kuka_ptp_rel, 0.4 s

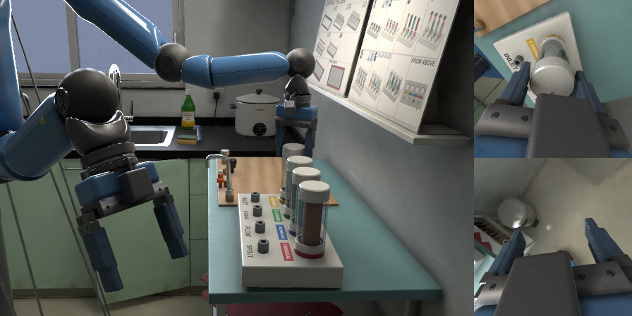R joints 42 -5 127 -1 -94 1, 377 -486 202, 34 -32 -88, -68 -73 0, 94. L joints -13 46 52 0 -98 70, 672 78 188, 0 0 -100, 84 -54 0, 67. Torso joints 824. Base. Camera 455 -972 486, 6 96 -28, 100 -6 2

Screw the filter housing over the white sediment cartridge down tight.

L: PTP_REL {A1 0.00, A2 0.26, A3 -0.42, A4 0.00, A5 -0.09, A6 42.01}
